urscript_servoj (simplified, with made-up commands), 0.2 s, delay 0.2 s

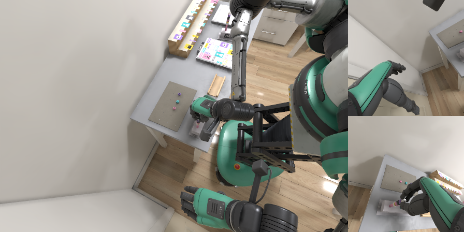R joints 109 0 -105 100 73 -97 133, 414 83 964, 1 1 -100, 83 -55 0, 5, tips 15 36 125, 24 55 125, 6 56 125, -10 43 56, -22 42 51. L joints -4 41 35 143 54 -102 16, 355 347 1017, 0 0 -100, -100 0 0, 96, tips 15 12 123, 21 -106 124, 4 -106 125, -13 -107 122, -28 -104 102. Torso joints 269. Base. Camera 405 320 1537, 17 -36 -92, -97 -22 -10
right: servoj([1.9038, -0.0069, -1.8384, 1.7401, 1.2740, -1.7013, 2.3159])
right: rq_move(243)
right: set_thumb([0.015, 0.036, 0.125])
right: set_index([0.024, 0.055, 0.125])
right: set_middle([0.006, 0.056, 0.125])
right: set_ring([-0.010, 0.043, 0.056])
right: set_little([-0.022, 0.042, 0.051])
left: servoj([-0.0783, 0.7241, 0.6140, 2.4918, 0.9394, -1.7734, 0.2754])
left: rq_move(0)
left: set_thumb([0.015, 0.012, 0.123])
left: set_index([0.021, -0.106, 0.124])
left: set_middle([0.004, -0.106, 0.125])
left: set_ring([-0.013, -0.107, 0.122])
left: set_little([-0.028, -0.104, 0.102])
set_torso([0.269])
set_base([0.000, 0.000, 0.0000])

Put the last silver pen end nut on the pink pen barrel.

right: servoj([1.9631, 0.2450, -1.8975, 2.0067, 1.0482, -1.2539, 1.7326])
right: rq_move(216)
right: set_thumb([0.015, 0.030, 0.124])
right: set_index([0.024, 0.063, 0.124])
right: set_middle([0.006, 0.063, 0.125])
right: set_ring([-0.010, 0.042, 0.058])
right: set_little([-0.021, 0.041, 0.052])
left: servoj([-0.0746, 0.7262, 0.6150, 2.4918, 0.9423, -1.7761, 0.2770])
